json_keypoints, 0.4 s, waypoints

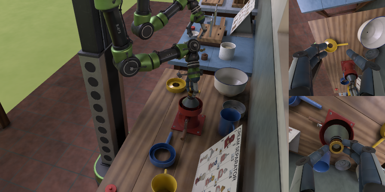R 393 6 227, 0 1 -100, -50 87 0, 32, tips 0 -28 145, 12 21 146, -12 21 147. L 322 431 350, -1 0 -100, 97 -26 -1, 48, tips 0 33 145, 12 -32 147, -12 -32 147. Base. Camera 540 -1064 1041, -29 73 -62, 94 34 -3
{"right": {"points": [392.5, 5.5, 347.3, 405.9, -16.1, 227.2, 380.0, 28.8, 227.4], "thumb": [0.0, -27.6, 145.1], "index": [11.5, 21.4, 146.3], "middle": [-11.5, 21.2, 146.7]}, "left": {"points": [322.9, 431.1, 470.2, 355.0, 422.6, 350.0, 289.6, 440.0, 350.4], "thumb": [0.0, 32.8, 145.0], "index": [11.5, -32.1, 146.6], "middle": [-11.5, -31.8, 146.6]}, "base": [0.0, 0.0, 0.000]}

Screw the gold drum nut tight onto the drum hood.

{"right": {"points": [392.0, 4.8, 347.8, 418.1, 3.9, 227.8, 366.0, 6.2, 227.7], "thumb": [0.0, -26.5, 145.1], "index": [11.5, 24.0, 146.3], "middle": [-11.5, 24.3, 146.8]}, "left": {"points": [322.1, 430.3, 470.7, 354.4, 421.9, 350.5, 288.7, 439.3, 350.9], "thumb": [0.0, 32.9, 145.0], "index": [11.5, -32.6, 146.5], "middle": [-11.5, -32.4, 146.5]}, "base": [0.0, 0.1, 0.000]}
